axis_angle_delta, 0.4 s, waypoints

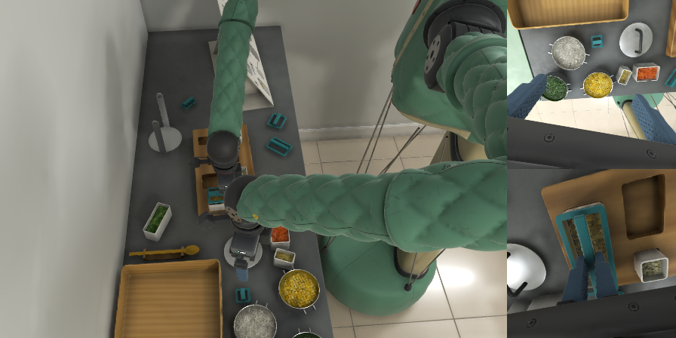R 575 323 894, 0 0 -100, 36 -93 0, 11. L 432 606 1126, 0 0 -100, 0 -100 0, 110. Base. Camera 317 1024 2017, 14 -57 -81, -97 -24 -1

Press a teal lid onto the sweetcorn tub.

right position: 0.2 -0.1 -0.3; gripper: 0.0
left position: 0.0 0.0 0.0
base: 0.0 0.0 0.0
